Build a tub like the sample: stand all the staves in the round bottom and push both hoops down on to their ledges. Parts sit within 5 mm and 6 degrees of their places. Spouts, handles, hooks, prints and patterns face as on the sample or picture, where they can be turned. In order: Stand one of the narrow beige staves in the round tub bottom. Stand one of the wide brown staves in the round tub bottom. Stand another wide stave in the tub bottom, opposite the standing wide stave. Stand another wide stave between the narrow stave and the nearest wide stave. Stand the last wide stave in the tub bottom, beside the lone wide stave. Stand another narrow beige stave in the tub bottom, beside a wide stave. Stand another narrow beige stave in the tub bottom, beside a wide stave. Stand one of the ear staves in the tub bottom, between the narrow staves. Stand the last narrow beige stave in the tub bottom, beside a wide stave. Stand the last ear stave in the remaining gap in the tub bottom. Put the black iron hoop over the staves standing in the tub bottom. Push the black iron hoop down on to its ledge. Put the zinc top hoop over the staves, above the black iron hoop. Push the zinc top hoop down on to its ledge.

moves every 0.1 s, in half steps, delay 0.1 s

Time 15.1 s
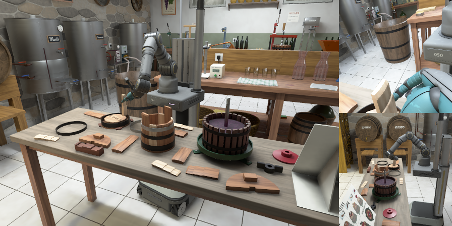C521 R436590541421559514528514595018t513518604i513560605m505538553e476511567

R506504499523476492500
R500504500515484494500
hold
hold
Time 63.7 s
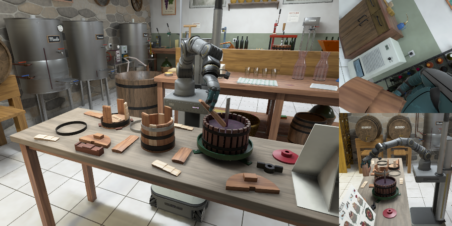C521 R532560430478596483506484402032t512508605i512567605m505538553e523518541

B480451500
B479446500
B478442500
B477439501
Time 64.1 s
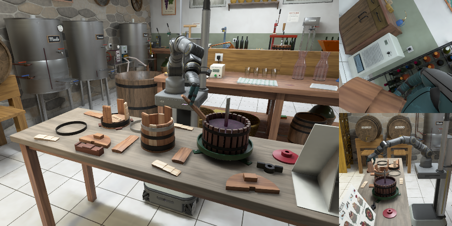C521 R517560446478596483506483402032t512508605i512567605m505538553e508518557

B475437501
B474434500
B474433500
B474432501
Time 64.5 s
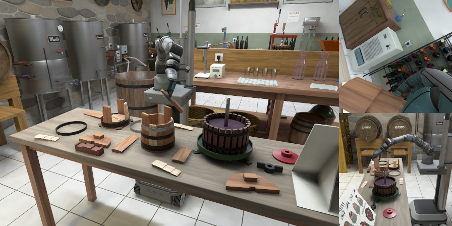C521 R499560463478596483506484402032t512508605i512567605m505538553e487518577

B473431501
B473431500
B474433500
B475435501
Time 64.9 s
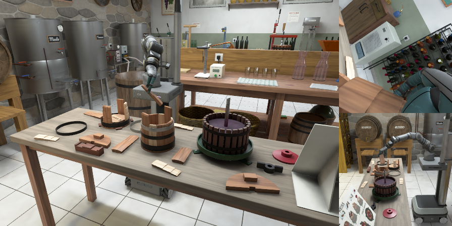C521 R473560488478596483506483402032t512508605i512567605m505538553e464518599

B475436501
B476439500
B477443500
B479447500
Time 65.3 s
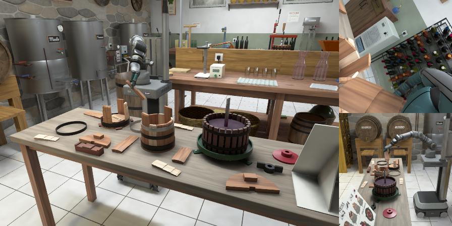C521 R452560509478596482506483402032t512508605i512567605m505538553e443518619

B481451501
B483455501
B485461500
B487466500
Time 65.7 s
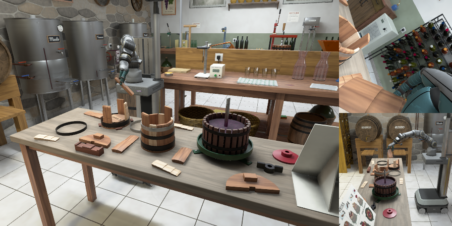C521 R436560524478596482506483402032t512508605i512567605m505538553e426518635

B489472500
B491479500
B494485500
B497491500
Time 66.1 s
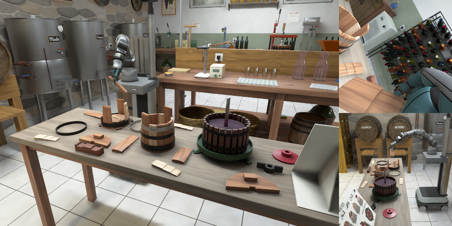C521 R426560534478596482506483402032t512508605i512567605m505538553e417518645

hold
hold
hold
hold
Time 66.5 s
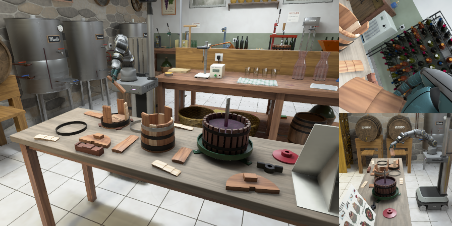C521 R425560535478596482506483402032t512508605i512567605m505538553e415518646

hold
R510490506499494514500
R525484512497490529500
R535484518496486539500
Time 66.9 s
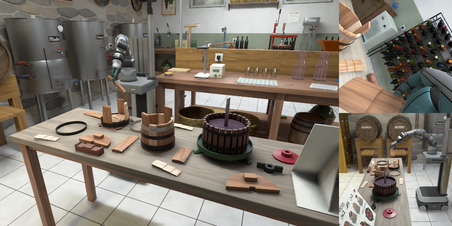C521 R425560535476595482508483402032t512508605i512567605m505538553e416518647

R536492521496486539500
R535504522496486539500
R535514527498488538500
R534526529497488540500
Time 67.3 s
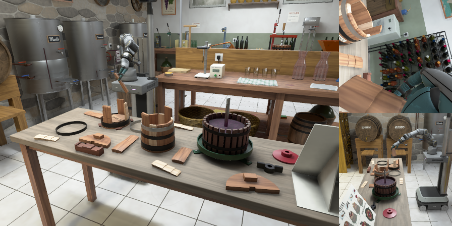C521 R432559539453585476522485404032t512508605i512567605m505538553e422514650

R534540534497488540500
R535554536497486540500
R535568540498486538500
R532586542498488538500
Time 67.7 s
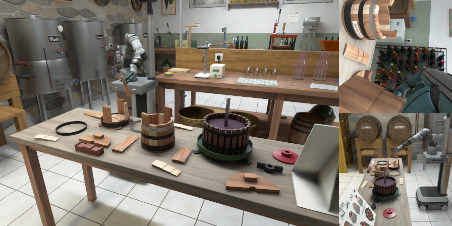C521 R438566545435569469534490406032t512508605i512567605m505538553e430512654

R526598543497490536500
R517596536497490533500
R508584527498492526500
R497564515500494521500
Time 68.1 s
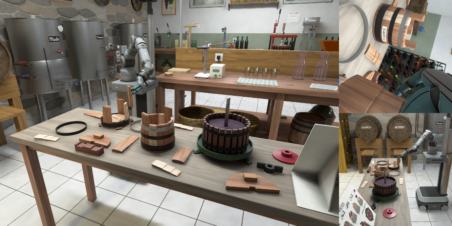C521 R443584552423552463542497409032t512508605i512567605m505538553e440516656

R490546507499496514500
R489524501499496510500
hold
hold
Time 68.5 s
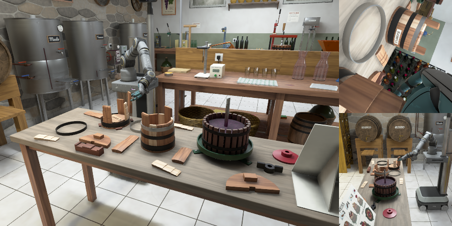C521 R441591553420545460545500411032t512508605i512567605m505538553e445521655

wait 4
R497498499
hold
hold
hold
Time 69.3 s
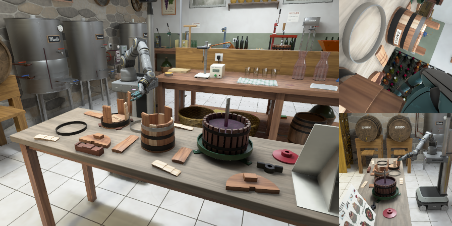C521 R441591553420545460545500411032t512508605i512567605m505538553e445521655

R489500497499500503500
R480504493498500505500
R476510490498502505500
R480516493500502504500
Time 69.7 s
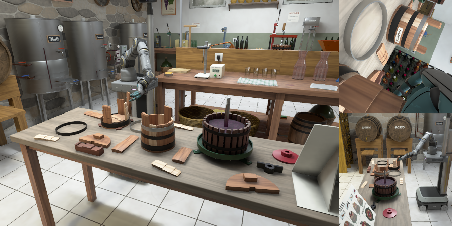C521 R439592552419543460545500411032t512508605i512567605m505538553e445522654

R486518496499500503500
R493518499
R498518501
R498516501
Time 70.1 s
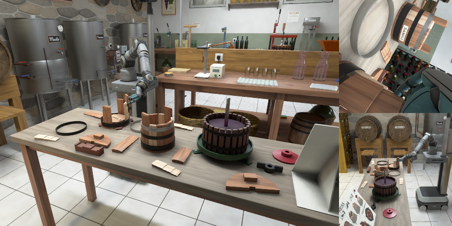C521 R437595552418541460544501410032t512508605i512567605m505538553e445524653

R497520499502500499500
R496522500503500496500
R495522498503500494500
R492516498502500492500
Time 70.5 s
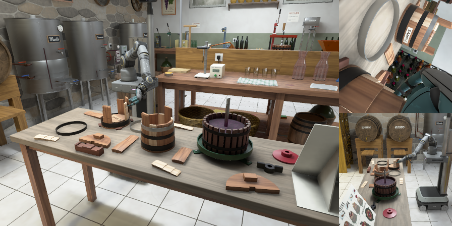C521 R437599551419543460544501410032t512508605i512567605m505538553e446526652

R492514498502500492500
R495510498503500494500
R496506500
hold
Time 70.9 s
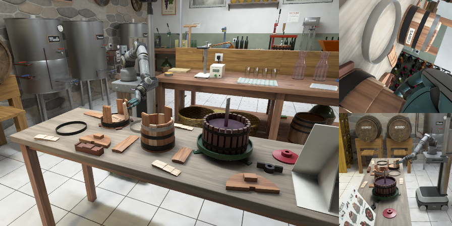C521 R437602551421547461545501410032t512508605i512567605m505538553e445527651

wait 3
Rt500511499i501489499
Rt500502500i500497500
Rt500499500i500501500
Rt500499500i500501500
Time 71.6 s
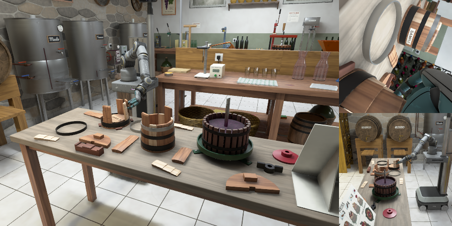C521 R436602551421547461545501410033t512507604i512569605m505538553e445527651

Rt500498500i500502500
Rt500498500i500502500
Rt500493500i500508500m500499502
Rt500492500i500510500m500500505
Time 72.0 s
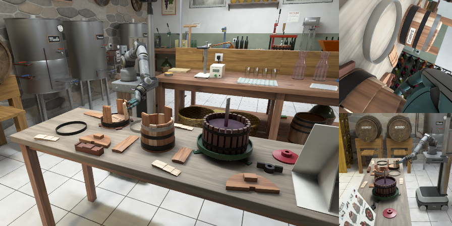C521 R436602551421547461544501410036t512505604i512571605m505538553e445527651

Ri500507500m500500505
Rt500498500i500502500m500500505
R500498500t501502500i501499500m500500505
R503498501
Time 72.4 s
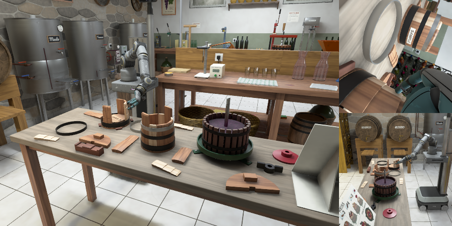C521 R436602551421547461544501410047t512498604i512579605m505537559e445527651

R510494506t500502500m500500503
R529486516
R551476527500496500500
R573474542502488504500
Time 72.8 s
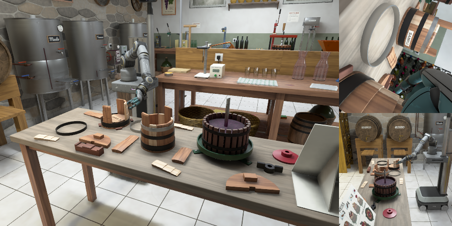C521 R440601553421547461545501411045t513500605i513578605m505537562e445526651

R585480552506478506500
R590486558507474508500
R591492560507472505500
R592498562507470505500
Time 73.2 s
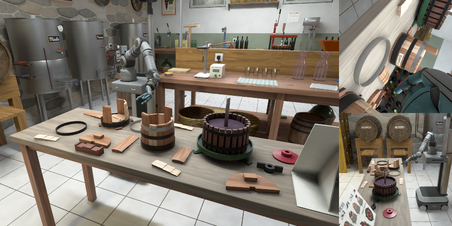C521 R456597562425545452556506418044t513500605i513578605m505537562e448521658

R591502560507470505500
R592504557509468504500
R593508554510466501500
R593512550510464497500
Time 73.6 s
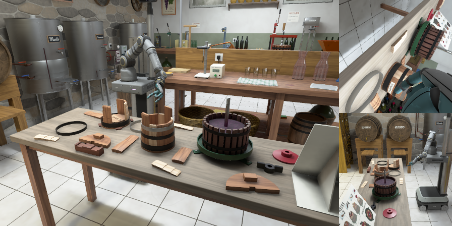C521 R474598573435546440572512431044t513500605i513578605m505537562e451517664

R591518542510466493500
R581524524510472485500
R564524509509478484500
R536516499
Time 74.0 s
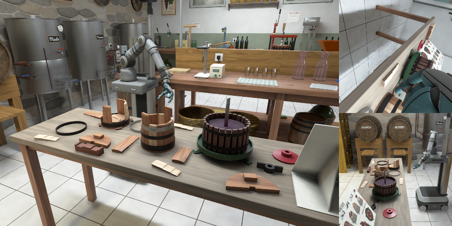C521 R491602580451553431585511448044t513500605i513578605m505537562e453517666

hold
R500500500501500497500
hold
hold
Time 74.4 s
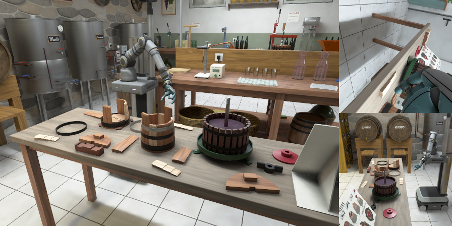C521 R495604580455556431587509451044t513500605i513578605m505537562e453518665

B501501500
B505504500
B512510500
B521517500
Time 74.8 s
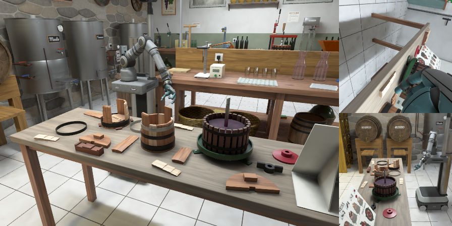C521 R495603578455556431587508451044t513500605i513578605m505537562e454518664

B529523500
B535528500
R499500498 B541533500
B546537499
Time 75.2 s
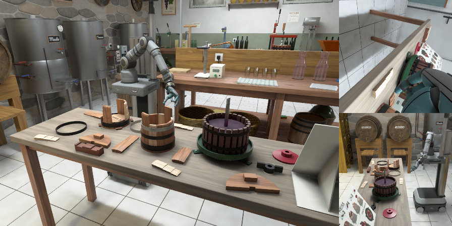C521 R500603562455556431587508451044t513500605i513578605m505537562e458518650

B550540499
B552542500
B553543500
B554543499
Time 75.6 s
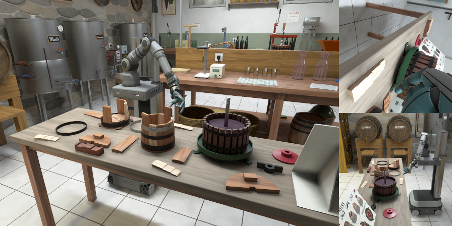C521 R507604539455556431587508451044t513500605i513578605m505537562e465518624

B553542499
B550540500
B546538500
B541534500
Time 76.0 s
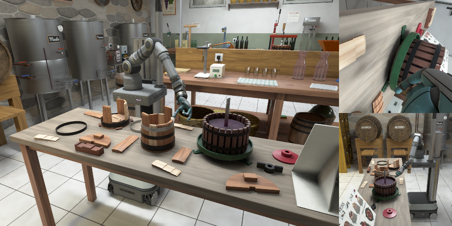C521 R515604508455557431587509451044t513500605i513578605m505537562e473518597

B536529499
B529523499
B522517500
B514511500
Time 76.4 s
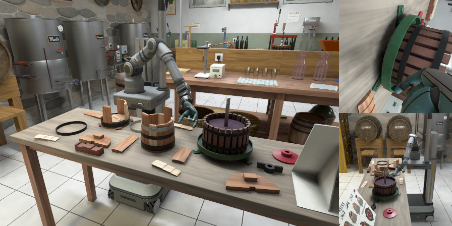C521 R520604489455557431586509450044t513500605i513578605m505537562e479518577

B506505500
hold
hold
hold
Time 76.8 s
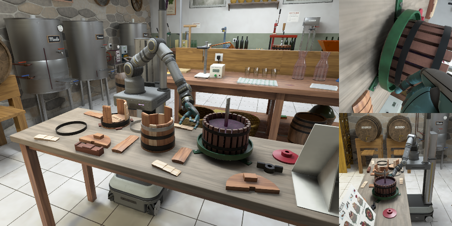C521 R521603487455556431586508450044t513500605i513578605m505537562e480518573

hold
hold
hold
R497516474501502490500
R497532452504502482500
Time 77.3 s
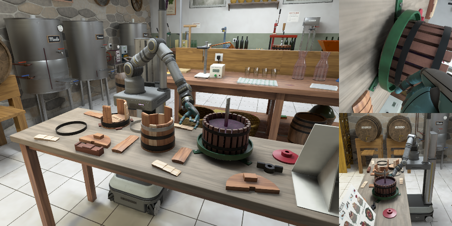C521 R521604487455557431586508450044t513500605i513578605m505537562e480518573

R490540439504502482500
R485532447502500487500
R488518465501500493500
R493506483
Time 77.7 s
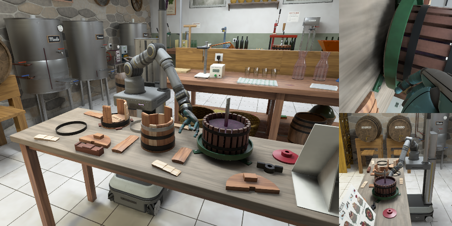C521 R520610478460562433586501449044t513500605i513578605m505537562e480525566

hold
R498500501
hold
R498494501t500497500i500503500
R492472498496504497500t500494500i500506500
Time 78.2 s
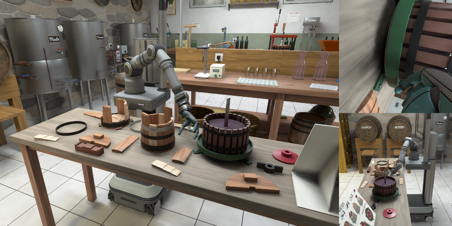C521 R520611476460563433586500449045t513500605i513578605m505537562e479526565

R488450491492510493500
R486440462489518492500
R488450431488522495500
R486488410493522499500
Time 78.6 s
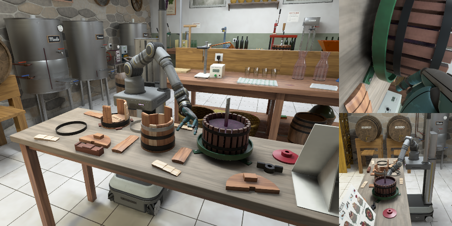C521 R518604473459561433583495445053t513494604i513584605m505537562e478524566

R479528407498518505500
R475562416504512507500
R476578431507508508500
R479580452506504506500
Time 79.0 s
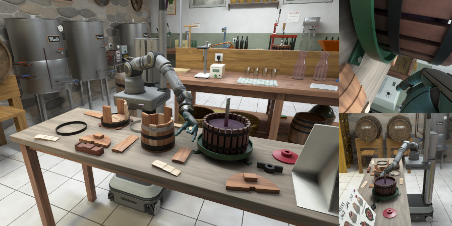C521 R515607457449559437576496435054t513494604i513584605m505537562e478538558

R485572472503502505500
R493556488
R496540497
R498520501
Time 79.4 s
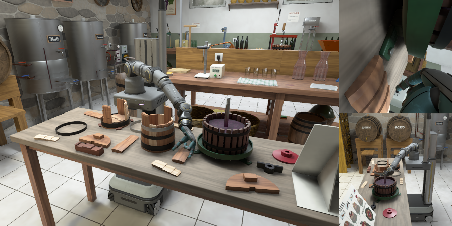C521 R512620450445559440574500433054t513494604i513584605m505537562e476557553

hold
R500500500
hold
hold
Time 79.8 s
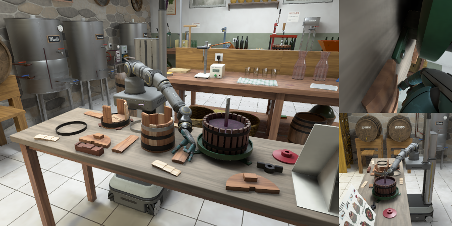C521 R512623450446558440574500433054t513494604i513584605m505537562e476560553

Rt500503500i500497500
Rt500505500i500495500
Rt500505500i500495500
Rt500504500i500496500
Rt500504500i500495500
Rt500504500i500495500
Rt500504500i500496500
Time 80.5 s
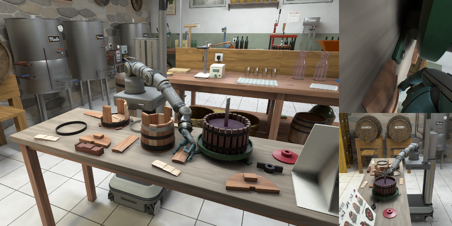C521 R512623450446559440574500433044t513500605i513577605m505537562e476561553

Rt500504500i500495500
Rt500504500i500495500
Rt500501500i499500500
Rt500504500i500496500
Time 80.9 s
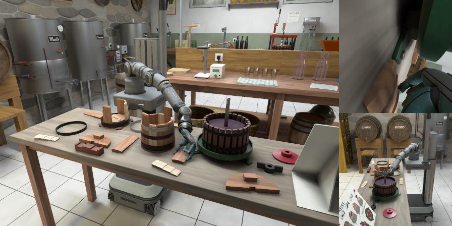C521 R512623450446559440574500433038t513504605i513572605m505537562e476561553

Rt500509500i500490500m500500497
Rt500513500i501486499
hold
Rt500514499i501486498m500500497
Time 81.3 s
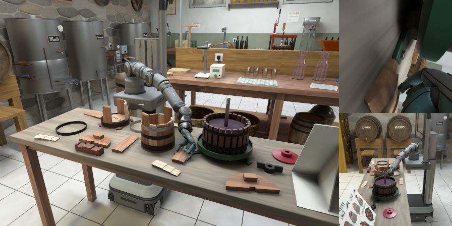C521 R512623450446559440574500433035t513506605i513571605m505537560e476561553

hold
Rt501514499i501486499m500500497
Rm500500497
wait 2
R498486501m500500498
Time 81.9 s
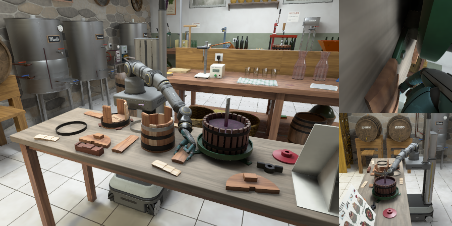C521 R512623450446559440574500433034t513506604i513571605m505537555e476561553

R498476501
R498478501
hold
hold
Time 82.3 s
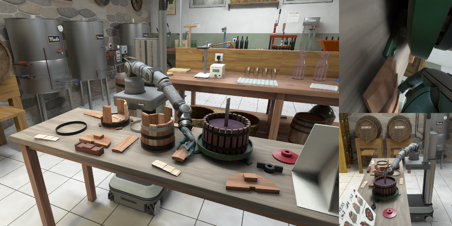C521 R512620450446558440574500433034t513507604i513571605m506537554e476557553

hold
R502468517503506496500
R509440534507512492500
R516418559509520488500
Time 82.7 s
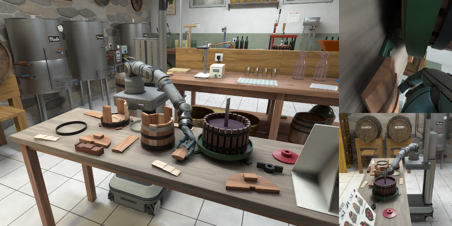C521 R513617451445560441573500432034t513507604i513571605m506537554e477555554

R519422578511528487500
R524432594511534487500
R525446600510538490500
R526466607505540497500t499513499m500501499
